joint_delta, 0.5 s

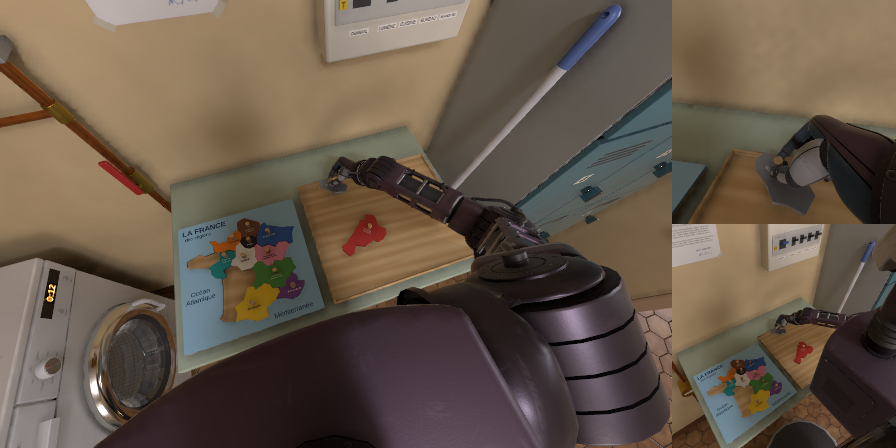R joints 23 43 -43 90 38 -33 62, 537 -163 948, 14 57 -81, 97 -24 0, 2, tips 13 29 104, 13 49 105, 6 38 53, -8 35 47, -18 35 43. Torso joints 844. Camera 110 -25 1545, 43 -15 -89, -34 -94 0

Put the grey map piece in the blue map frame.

R507388459559388408524498t501510497i502491497m500500500r500499501l500500500
